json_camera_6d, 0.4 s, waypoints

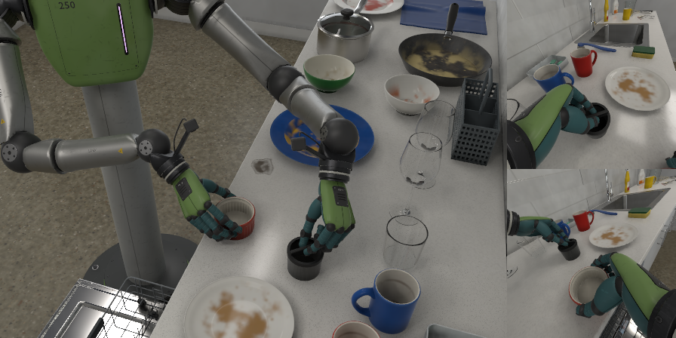R -44 94 1135, 76 43 49, 11 65 -75, 84, tips 15 -2 124, 21 97 125, 4 96 125, -13 92 121, -28 93 108. L 104 150 1034, -47 77 43, -38 -62 69, 0, tips 15 -37 125, 16 -57 126, 6 -44 74, -10 -40 66, -21 -39 60. Camera 859, 1 -75 -66
{"right": {"position": [-0.044, 0.094, 1.135], "rotation": [0.641, -0.625, -0.446, 0.112, 0.651, -0.751], "gripper": 0.084, "thumb": [0.015, -0.002, 0.124], "index": [0.021, 0.097, 0.125], "middle": [0.004, 0.096, 0.125], "ring": [-0.013, 0.092, 0.121], "little": [-0.028, 0.093, 0.108]}, "left": {"position": [0.104, 0.150, 1.034], "rotation": [-0.798, -0.156, -0.582, -0.382, -0.616, 0.689], "gripper": 0.000, "thumb": [0.015, -0.037, 0.125], "index": [0.016, -0.057, 0.126], "middle": [0.006, -0.044, 0.074], "ring": [-0.010, -0.040, 0.066], "little": [-0.021, -0.039, 0.060]}}

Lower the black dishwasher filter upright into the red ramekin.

{"right": {"position": [-0.044, 0.093, 1.135], "rotation": [0.641, -0.624, -0.447, 0.112, 0.652, -0.750], "gripper": 0.069, "thumb": [0.016, 0.014, 0.125], "index": [0.021, 0.089, 0.127], "middle": [0.004, 0.092, 0.125], "ring": [-0.012, 0.090, 0.122], "little": [-0.028, 0.093, 0.108]}, "left": {"position": [0.103, 0.142, 1.029], "rotation": [-0.798, -0.156, -0.582, -0.382, -0.617, 0.689], "gripper": 0.000, "thumb": [0.016, -0.045, 0.123], "index": [0.017, -0.051, 0.124], "middle": [0.006, -0.044, 0.069], "ring": [-0.010, -0.040, 0.061], "little": [-0.020, -0.039, 0.056]}}
